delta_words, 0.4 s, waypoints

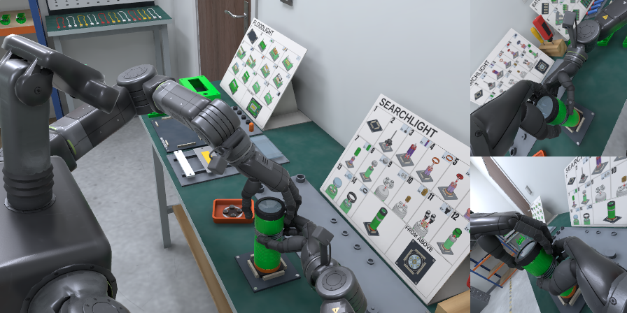R 72 622 708, -80 25 54, 56 -2 83, 50, tips 17 15 124, 22 81 125, 5 79 125, -12 78 121, -28 76 109. L 65 582 714, 0 100 0, -99 0 13, 62, tips 15 -8 124, 21 -85 125, 4 -85 125, -13 -86 122, -27 -87 110. Base. Camera 1533, 0 53 85, 100 0 0

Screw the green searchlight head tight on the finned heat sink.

R right 2 down 7 near 1 tipnear 1 close 15t500550480i498471493m499484496r500494499l500500500 L right 2 ccw 53 close 1t500500500i500500500m499499500r500500500l499496499 B500500500
